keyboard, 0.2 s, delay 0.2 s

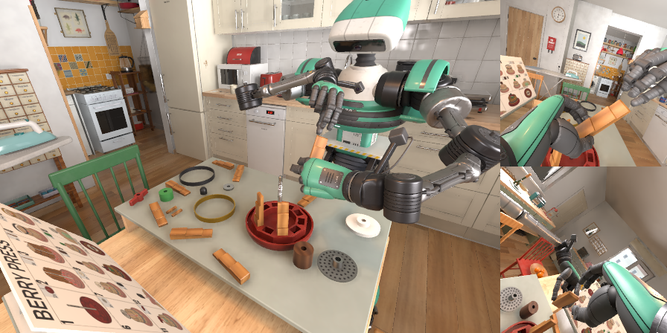R 177 180 563, -33 81 -49, 2 -51 -86, 40, tips 15 19 125, 24 74 126, 7 74 126, -10 40 66, -21 39 60. L 139 271 497, 0 51 86, 94 30 -18, 24, tips 15 -25 125, 24 -64 125, 6 -64 125, -10 -43 56, -22 -42 51. Base. Camera 595, -1 45 89, 100 3 0

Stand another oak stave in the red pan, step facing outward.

L> x15 thumb 0 1 1
